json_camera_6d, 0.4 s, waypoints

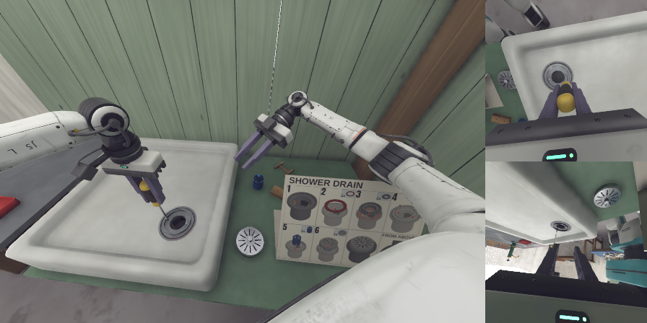R -2 1 523, -69 72 2, 58 57 -59, 40. L -259 108 477, -1 74 67, -99 -8 8, 29. Base. Head -25 42. Camera 622, 0 -74 -67
{"right": {"position": [-0.002, 0.001, 0.523], "rotation": [0.433, 0.398, 0.809, 0.577, 0.567, -0.588], "gripper": 0.040}, "left": {"position": [-0.259, 0.108, 0.477], "rotation": [-0.119, 0.667, -0.735, -0.993, -0.084, 0.084], "gripper": 0.029}, "base": [0.000, 0.000, 0.000], "head": [-0.429, 0.734]}

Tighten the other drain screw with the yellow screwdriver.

{"right": {"position": [-0.001, 0.001, 0.523], "rotation": [0.432, 0.399, 0.809, 0.577, 0.567, -0.588], "gripper": 0.040}, "left": {"position": [-0.260, 0.107, 0.474], "rotation": [0.604, 0.537, -0.589, -0.797, 0.407, -0.447], "gripper": 0.000}, "base": [0.000, 0.000, 0.000], "head": [-0.426, 0.733]}
